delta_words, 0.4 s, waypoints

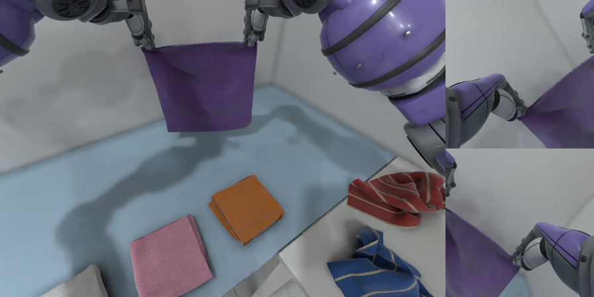R 65 136 491, -11 89 45, -20 -46 86, 0, tips 16 37 125, 22 52 126, 5 50 127, -12 47 122. L -168 139 468, 2 89 46, -5 46 -89, 0, tips 14 -41 124, 21 -46 124, 5 -51 127, -12 -47 122. Base. Head -6 46. Camera 1276, 0 72 70, 100 0 0

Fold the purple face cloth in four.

R left 1 up 1 near 1 tipaway 0t503535483i497479490m500486493r500501500 L left 1 up 1 near 1 tipaway 0t505469484i497517491m500513493r500500500 B481501582 E500500
